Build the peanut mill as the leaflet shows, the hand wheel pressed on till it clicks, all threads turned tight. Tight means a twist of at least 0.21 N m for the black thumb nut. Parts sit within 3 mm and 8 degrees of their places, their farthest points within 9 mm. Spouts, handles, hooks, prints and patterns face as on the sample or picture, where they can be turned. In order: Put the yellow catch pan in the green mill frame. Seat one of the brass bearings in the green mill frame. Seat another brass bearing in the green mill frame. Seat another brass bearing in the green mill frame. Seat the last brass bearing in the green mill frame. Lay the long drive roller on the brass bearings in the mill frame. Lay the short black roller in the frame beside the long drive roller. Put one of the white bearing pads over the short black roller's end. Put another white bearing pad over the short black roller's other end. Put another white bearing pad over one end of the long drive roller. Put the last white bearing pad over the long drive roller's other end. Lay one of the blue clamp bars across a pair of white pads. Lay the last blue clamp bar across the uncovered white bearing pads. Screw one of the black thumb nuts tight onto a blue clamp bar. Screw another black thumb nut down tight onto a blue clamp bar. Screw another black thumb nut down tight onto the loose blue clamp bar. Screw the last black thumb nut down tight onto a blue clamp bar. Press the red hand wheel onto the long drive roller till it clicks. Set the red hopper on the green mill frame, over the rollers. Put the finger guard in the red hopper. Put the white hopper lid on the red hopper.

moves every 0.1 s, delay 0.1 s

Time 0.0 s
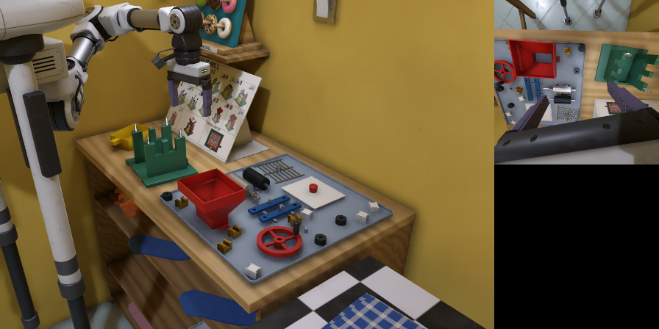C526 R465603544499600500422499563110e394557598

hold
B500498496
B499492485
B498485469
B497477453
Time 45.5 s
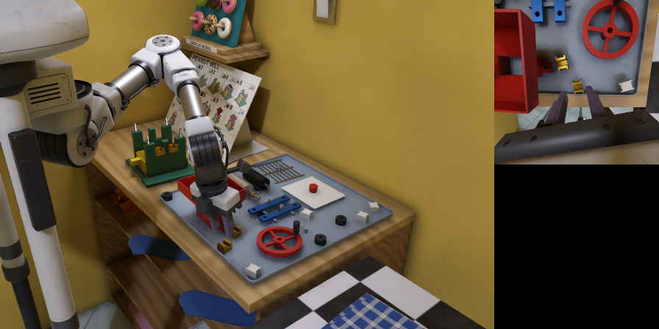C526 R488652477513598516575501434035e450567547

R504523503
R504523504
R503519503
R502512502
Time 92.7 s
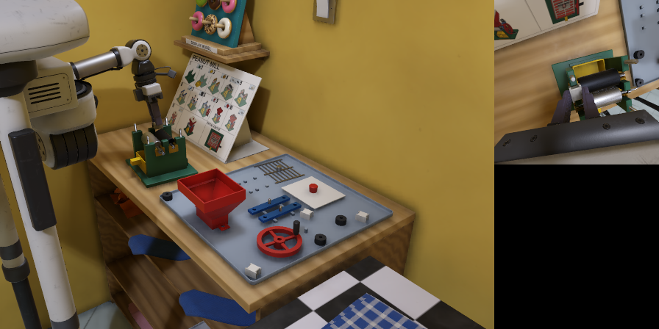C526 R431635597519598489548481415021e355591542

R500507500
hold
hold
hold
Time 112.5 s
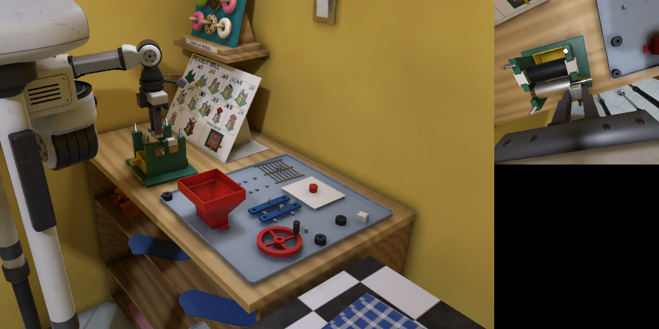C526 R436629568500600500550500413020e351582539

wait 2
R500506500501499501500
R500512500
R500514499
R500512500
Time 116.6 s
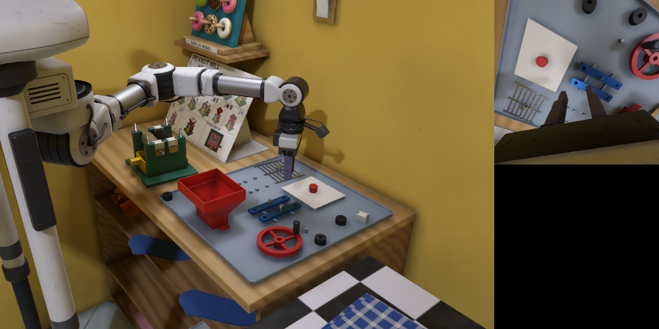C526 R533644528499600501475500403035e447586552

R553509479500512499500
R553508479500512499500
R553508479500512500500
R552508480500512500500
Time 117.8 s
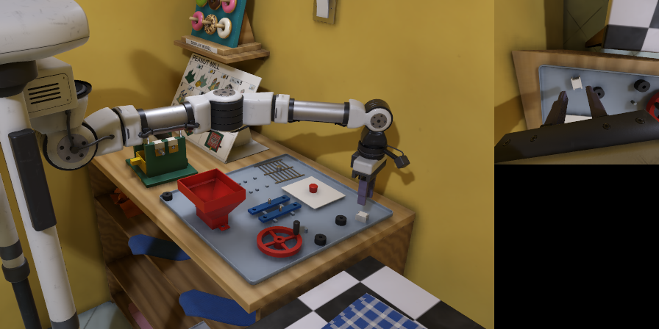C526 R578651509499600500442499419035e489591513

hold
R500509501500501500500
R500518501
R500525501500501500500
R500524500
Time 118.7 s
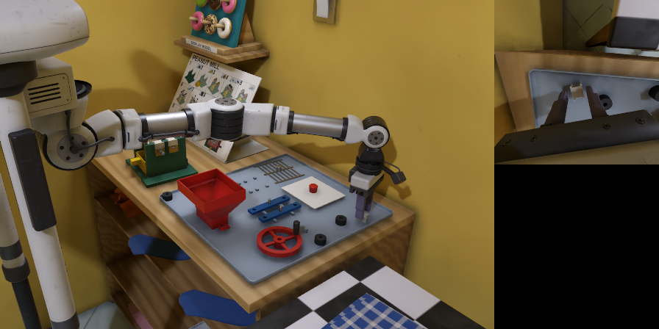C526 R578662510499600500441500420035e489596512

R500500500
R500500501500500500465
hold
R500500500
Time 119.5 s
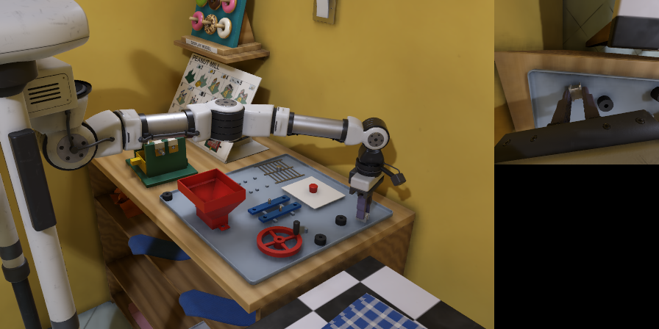C526 R579663510499600500440500420020e489596512

hold
R499491500
R497481501
R486472507500497500500
R473471514500494500500
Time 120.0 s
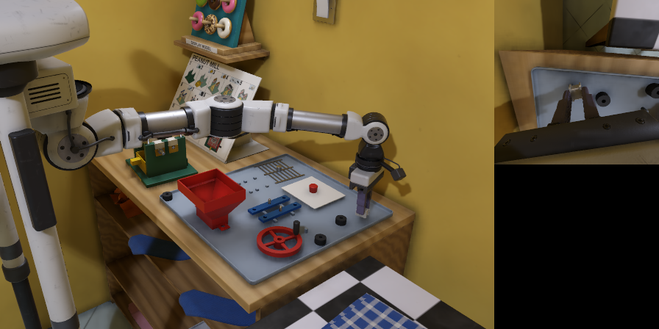C526 R578658510499600500441500420020e489595513

R460474522499491500500
R453479525499490500500
R449483526499489501500e453492547
R448484526500489501500e453493541
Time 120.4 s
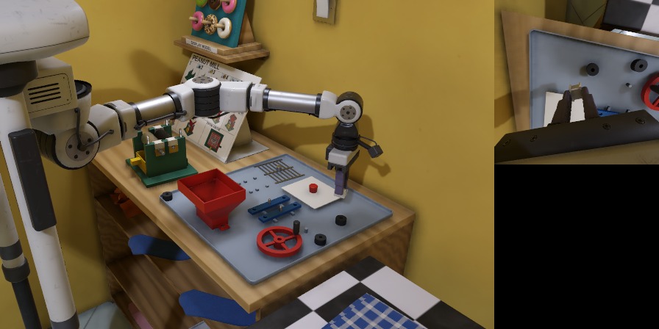C526 R562648519500600500451500413020e475589532

R448484527500489501500e453495536
R448484527500489501500e450492532
R449484527499489501500
R449485527499489501500
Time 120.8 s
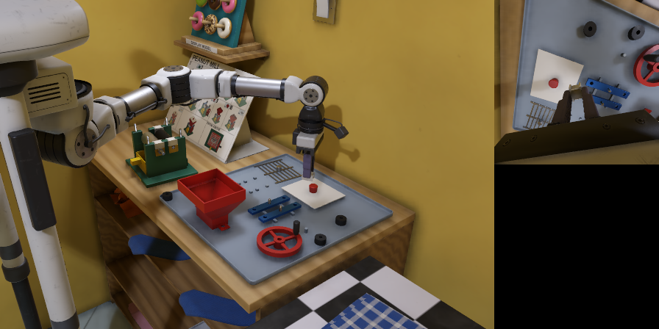C526 R541642529500600501465501406020e456586547

R449484527500489501500
R448484526500489501500
R448484526500489501500
R449485527500489500500
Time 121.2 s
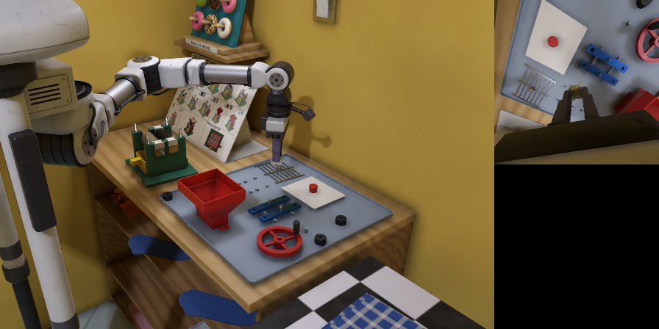C526 R520635540500600500480500402020e435582556

R449484527500489500500
R449484526500489501500e449496504
R450484526500489501500
R450485526499489500500
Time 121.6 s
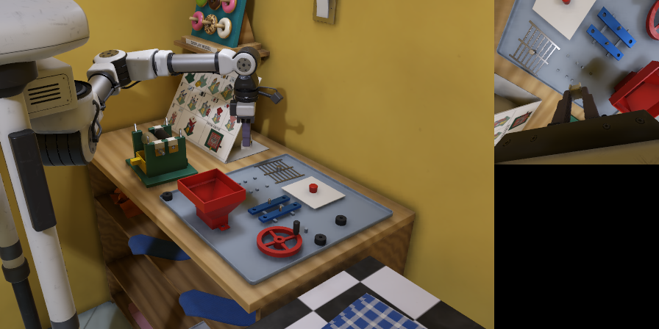C526 R499629551500600501495501400020e413579559

R449485527500489500500
R449487527500489501500
R449489526500489501500
R449492527500489501500
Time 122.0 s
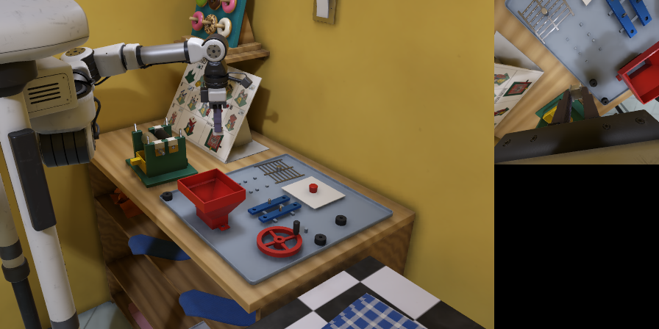C526 R479623562499600500511501401020e392577558

R448495527500489500500
R448497527500489500500
R448501527500489500500
R448503528500489501500
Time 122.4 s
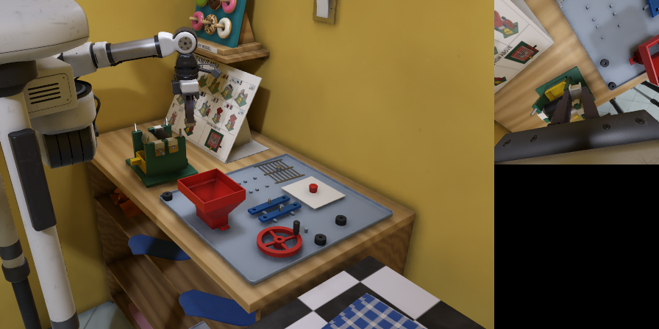C526 R457621573500600500527500404020e374577552

R448506527500489501500
R448506527500489500500e468509481
R449507527500489500500e472509482
R451507526500490500500e477508484
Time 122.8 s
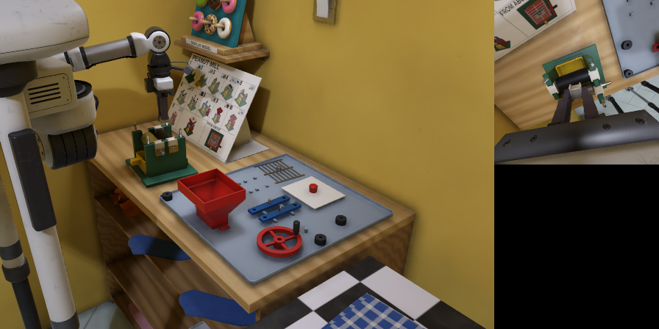C526 R436623584500600500541500409020e359579544

R462511520500492501500
R475513513501495500500
R488511506
R496507502500499500500
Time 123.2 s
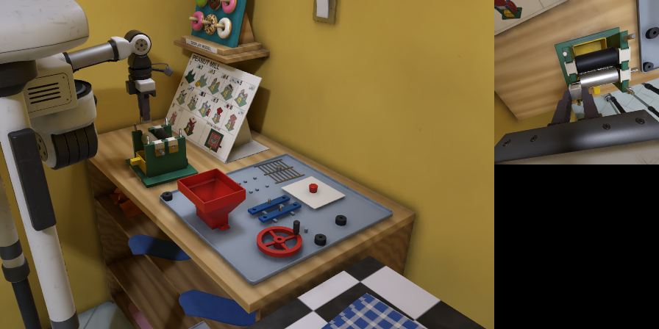C526 R422628591500600500550500414020e352583539

hold
R501502500
hold
hold
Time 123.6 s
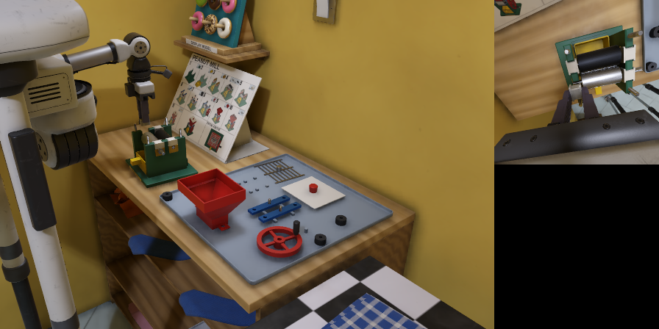C526 R422629591499600500551500414020e351584538

hold
R500506500
R500512499
R500514499
R500512500
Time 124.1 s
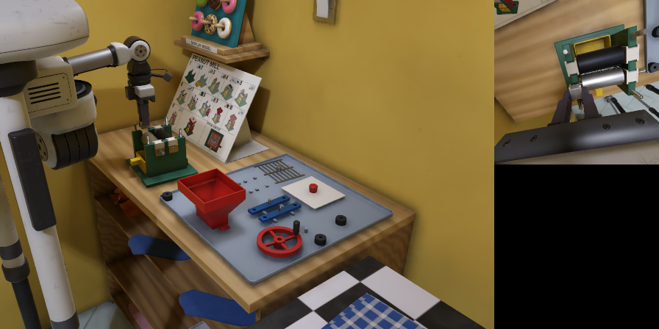C526 R422632591500600500551500414020e351585538

R500511500
R500510500
R500507500
hold
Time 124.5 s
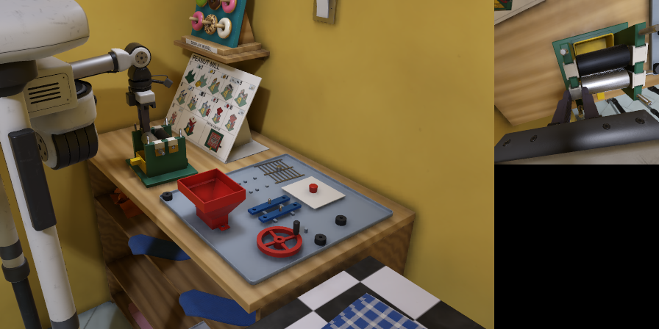C526 R422636591499600500551500414020e350587538

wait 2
R500500500500500501512
hold
R500499500
hold
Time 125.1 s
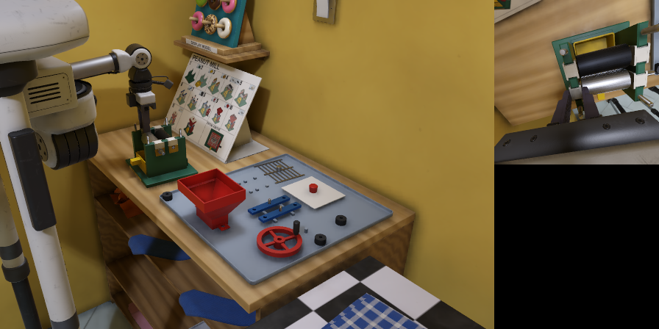C526 R422637591499600500551501414028e351587538

hold
hold
R501494499
R503483498
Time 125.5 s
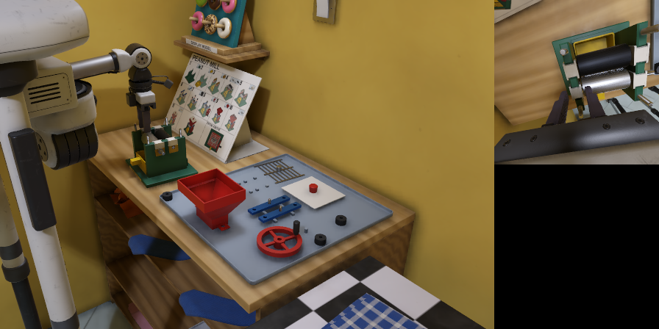C526 R422637591499600500551501414032e351587538

R513476491500500500504
R527477481
R540484472500499500500
R547492467
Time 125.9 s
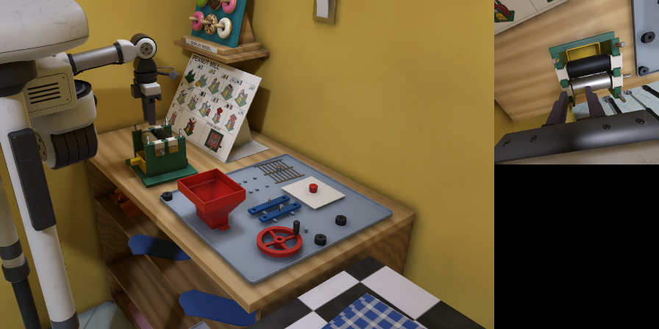C526 R429628586499600500551501414032e353583540

R548496466500499500500
R548497466500499499500
R548498466500498499500e530498518
R548500466
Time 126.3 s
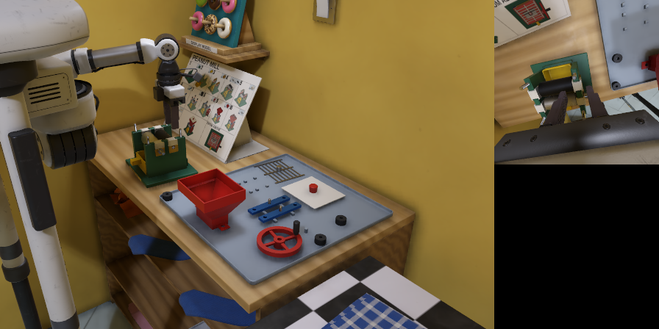C526 R449626572499600501552501415036e362579546

R548503466499499500500
R547506466499499500500
R547509467
R546513467500499499500
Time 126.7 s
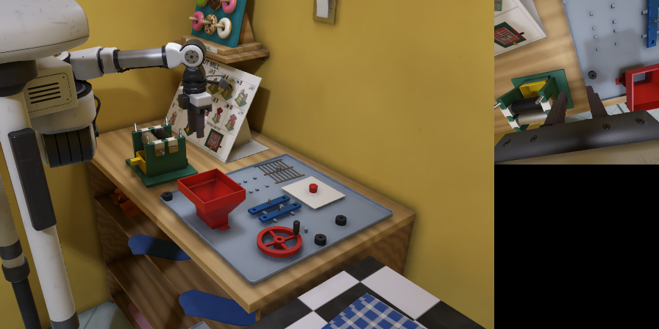C526 R468627558498600500554501416036e377578554

R546517468
R545520468500499500500
R544522469500498500500
R544524469e547514506
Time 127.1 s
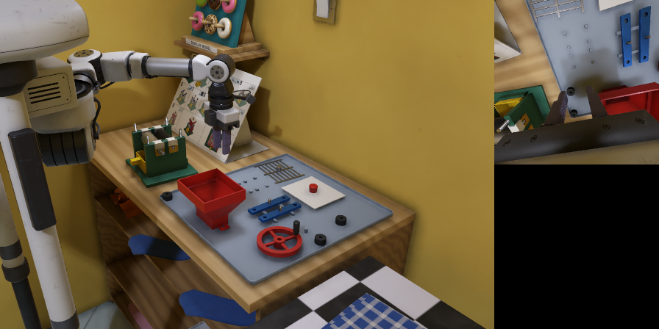C526 R487635545498600501555501417036e396579559

R543524469e548514503
R543525469500499499500e549514500
R543523470
R541523471500499500500
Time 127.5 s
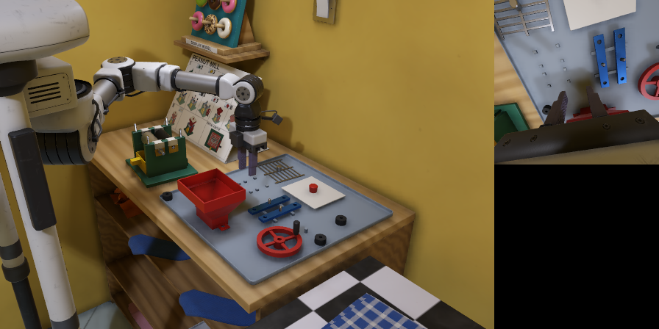C526 R504645533499600501557501418036e417583560

R534519476
R524513483500499499500
R513507491
R505503496
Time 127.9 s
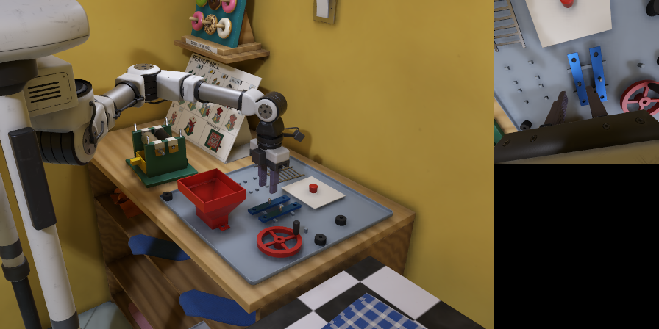C526 R517652524499600501558501418036e433587557

hold
hold
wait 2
R500509500
R500518500499500500500
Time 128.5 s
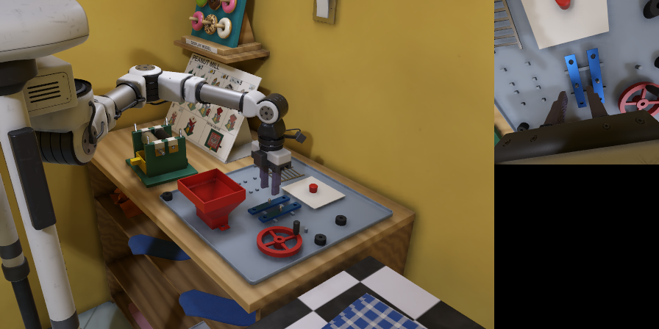C526 R518652523499600501558501418036e435588557

R500524500
R500524500
R500520500
R500514500
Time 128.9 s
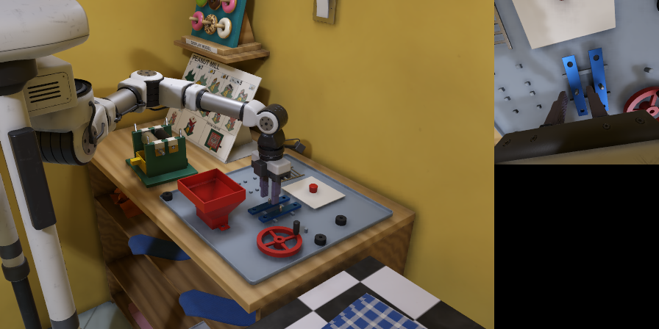C526 R518660523499600500558500418036e435592557

R500506500
R500502500
hold
R500500500500500500464
hold
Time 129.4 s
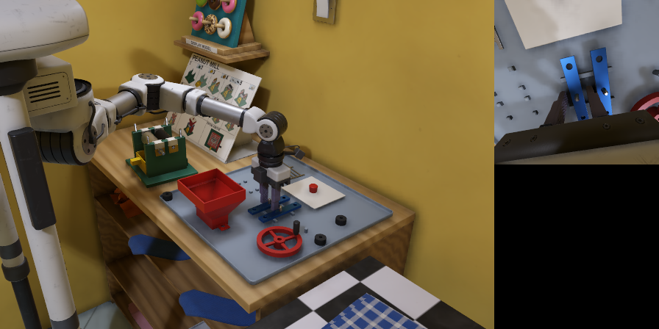C526 R518664523499600500558500418036e435594556

hold
hold
hold
hold
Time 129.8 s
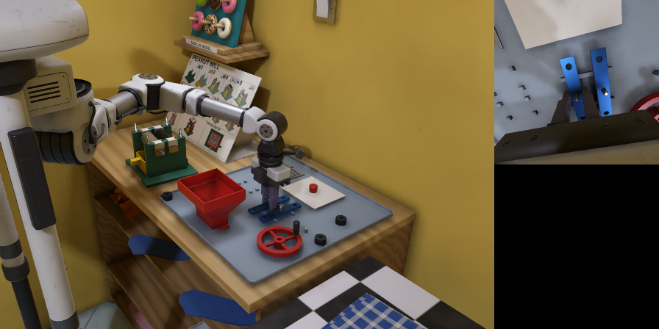C526 R518664523499600500558500418021e435594556

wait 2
R500491500
R500480500
R498466501
R495456503
R490450507500501501500
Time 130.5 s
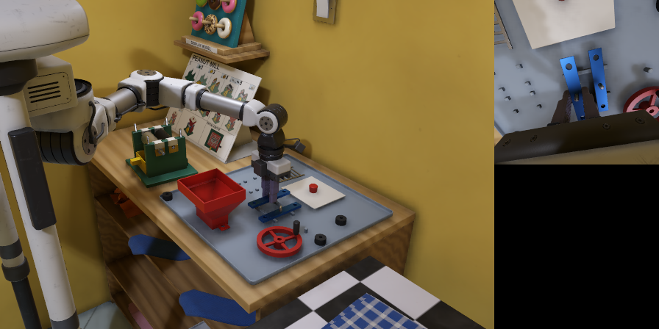C526 R517657523499600500558500418021e434590557

R483449511500502501500
R472459517e468483505
R461472523500501500500
R454486528500501500500
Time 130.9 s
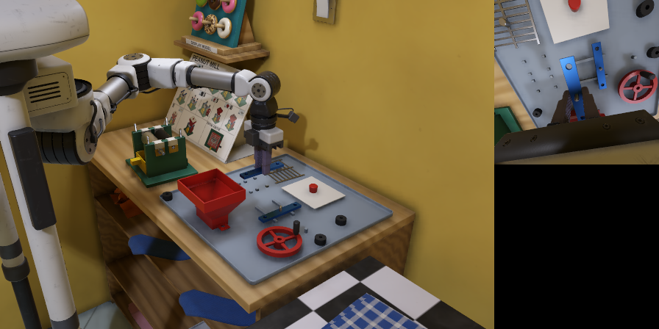C526 R511637528499600500556501417021e426580558

R452492530500502500500
R451494530
R451492530
R452490530500501501500
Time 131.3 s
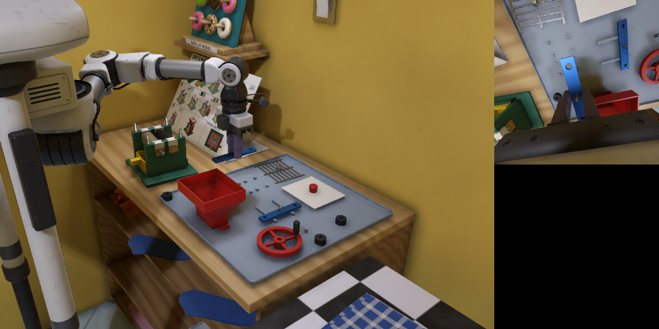C526 R491633539500600500555500416021e404579559

R452490530500502501500e450502490
R452489530
R452489530500501500500
R452488530500501500500
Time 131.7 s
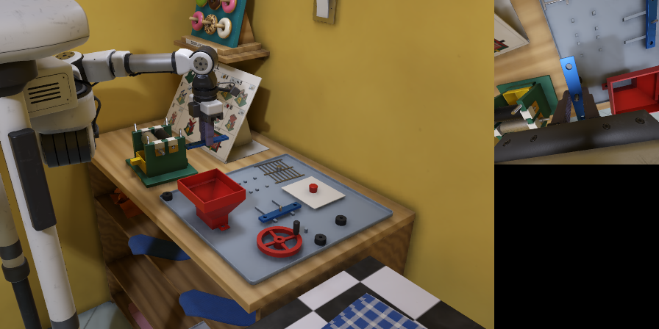C526 R472629552499600499553500415021e383580555

R452489529
R452489529500501501500e461491478
R454490528500502501500e466484477
R464497522e475490482
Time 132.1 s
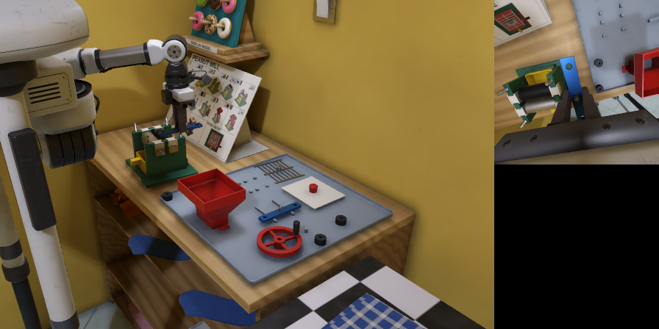C526 R452624564500600499552500415021e365578548

R476504515
R488507508
R496505503
R500503500
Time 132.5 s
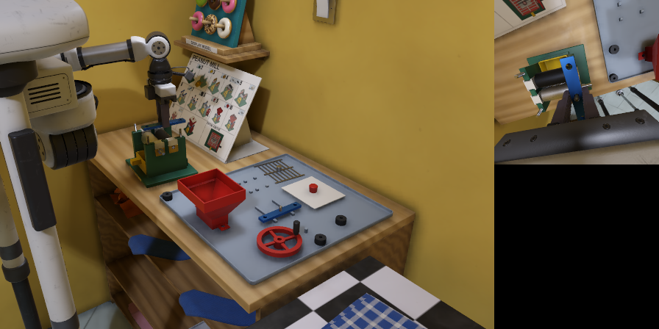C526 R441624571499600499551500414021e357577542

R501502500
hold
R500501500
hold
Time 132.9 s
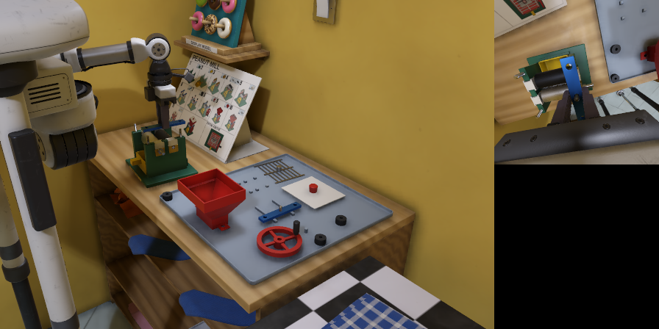C526 R441625571499600499551500414021e357577542

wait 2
R500505499
R500511499
R500513500500500499500
R500511500
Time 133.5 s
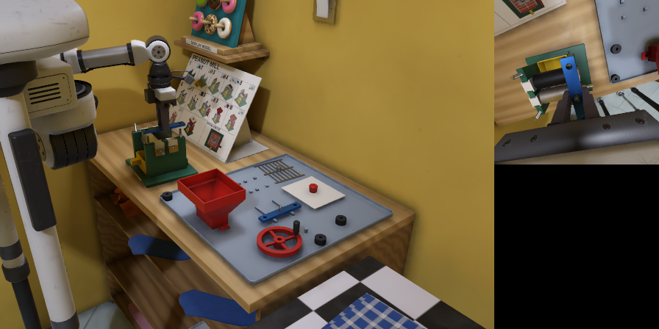C526 R441628570499600499551500414021e357578542

R500513500
R500516500
R500515500
R500510500
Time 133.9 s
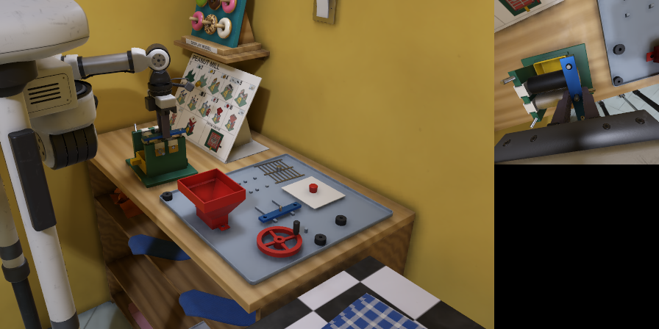C526 R441633571500600499551499414021e356581542

R500505500
hold
hold
R500500500500500500512
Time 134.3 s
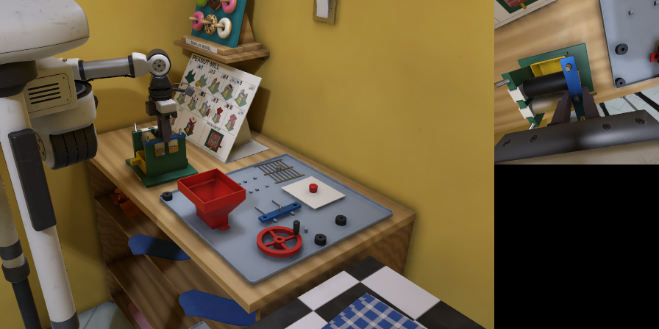C526 R441636570500600499551499414021e356583542

hold
hold
hold
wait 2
R500494500
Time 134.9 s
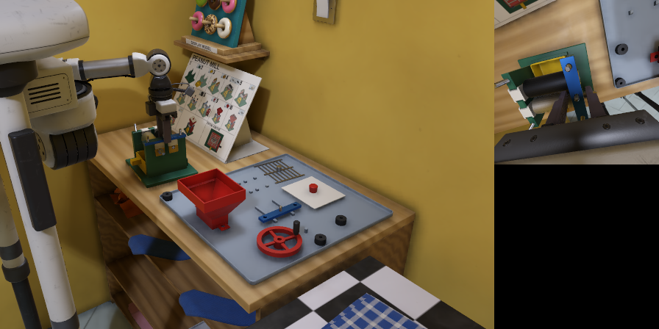C526 R441636570500600499551499414033e356583542

R500484500
R508476495500500500503
R522474485
R536479476500499500500
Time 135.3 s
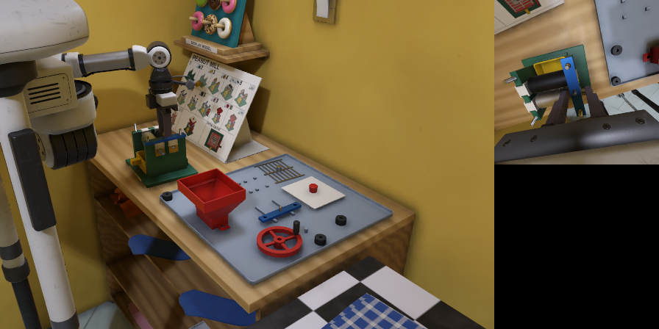C526 R443629569500600499551499414033e357580542

R544488471
R547498468500499500500
R547504468500499500500
R547508468500498500500
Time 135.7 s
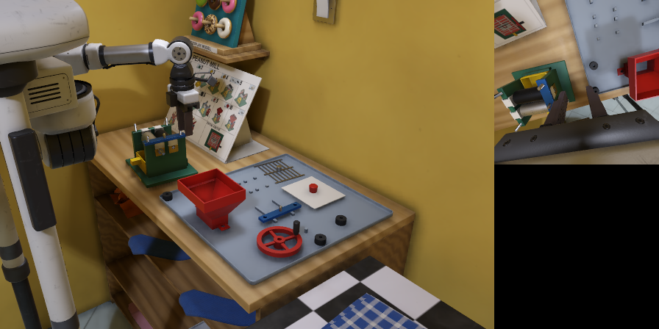C526 R460625557499600500552500415036e369574549

R547511468
R546515469e548503515
R545519470500499500500e550507513
R545521470500498499500e549510511
